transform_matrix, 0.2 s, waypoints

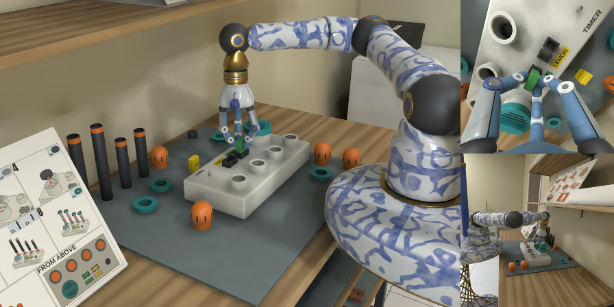R 512 -37 923, -8 10 -99, 100 1 -8, 10, tips 0 -24 147, 6 3 146, -7 3 146. Base. Camera -78 880 1433, 50 -74 -45, -84 -55 -2
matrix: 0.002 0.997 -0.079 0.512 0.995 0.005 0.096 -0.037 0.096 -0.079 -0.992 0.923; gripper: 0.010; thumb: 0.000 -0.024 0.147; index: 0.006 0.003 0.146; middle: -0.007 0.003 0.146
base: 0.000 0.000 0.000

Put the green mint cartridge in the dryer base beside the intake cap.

matrix: 0.000 0.999 -0.053 0.512 0.996 0.005 0.094 -0.037 0.094 -0.053 -0.994 0.918; gripper: 0.000; thumb: 0.000 -0.017 0.146; index: 0.002 -0.001 0.144; middle: -0.003 0.001 0.144
